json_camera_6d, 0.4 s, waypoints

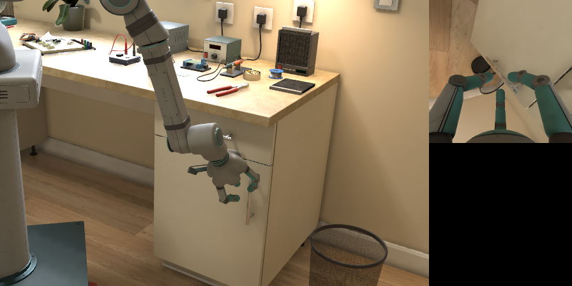R 81 143 1656, 36 55 75, 51 -79 33, 38, tips 0 -29 179, 25 14 178, -25 14 178. Camera 1267, 5 -93 -37
{"arm": {"position": [0.081, 0.143, 1.656], "rotation": [-0.779, -0.267, 0.568, 0.512, -0.793, 0.329], "gripper": 0.038, "thumb": [0.000, -0.029, 0.179], "index": [0.025, 0.014, 0.178], "middle": [-0.025, 0.014, 0.178]}}

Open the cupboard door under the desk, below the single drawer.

{"arm": {"position": [0.107, 0.180, 1.707], "rotation": [-0.796, -0.264, 0.544, 0.493, -0.804, 0.331], "gripper": 0.038, "thumb": [0.000, -0.029, 0.179], "index": [0.025, 0.015, 0.178], "middle": [-0.025, 0.015, 0.178]}}
